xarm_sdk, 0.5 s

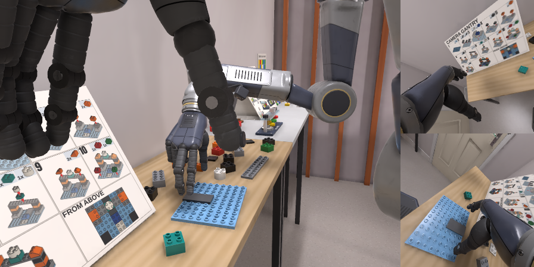R 402 -54 62, 0 0 -100, 13 99 0, 96, tips 15 -12 123, 24 106 124, 6 106 125, -10 40 66, -22 39 59. L 349 311 260, 0 0 -100, -100 0 0, 96, tips 15 12 123, 21 -106 124, 4 -106 125, -13 -107 122, -28 -104 102. Base. Camera 276 452 296, 21 -94 -26, -98 -20 -5
right.set_servo_cartesian([402.1, -54.3, 61.5, -179.9, 0.1, 172.6])
right.set_gripper_position(850)
right.move_thumb(14.8, -11.7, 122.7)
right.move_index(23.9, 106.3, 124.1)
right.move_middle(6.0, 105.8, 125.0)
right.move_ring(-9.7, 40.1, 66.2)
right.move_little(-21.6, 38.9, 59.5)
left.set_servo_cartesian([349.2, 310.7, 259.6, 179.9, -0.1, -90.0])
left.set_gripper_position(850)
left.move_thumb(15.0, 12.0, 123.1)
left.move_index(21.1, -105.7, 124.2)
left.move_middle(4.0, -106.2, 125.3)
left.move_ring(-12.6, -106.9, 121.5)
left.move_little(-28.2, -104.4, 102.2)
base.move(0.0, 0.0, 0.0)

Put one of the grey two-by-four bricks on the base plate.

right.set_servo_cartesian([394.0, -91.9, 63.3, -179.8, 0.0, 164.5])
right.set_gripper_position(598)
right.move_thumb(14.9, 8.5, 124.3)
right.move_index(23.8, 87.0, 125.0)
right.move_middle(6.0, 88.0, 125.1)
right.move_ring(-9.8, 40.0, 65.6)
right.move_little(-21.1, 38.8, 59.4)
left.set_servo_cartesian([349.4, 310.8, 259.4, 179.9, 0.0, -90.0])
base.move(0.0, 0.1, 0.0)
